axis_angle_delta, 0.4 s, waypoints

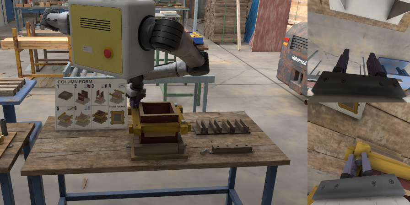R 314 147 196, 7 20 -98, 95 -31 1, 18. L 449 560 288, 1 0 -100, -67 74 0, 49. Camera -930 -882 826, 76 55 -36, 59 -81 2

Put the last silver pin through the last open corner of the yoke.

right position: 0.0 0.0 0.0; rotation: -0.76 0.41 0.50 0.9; gripper: 3.4
left position: 0.1 0.0 0.1
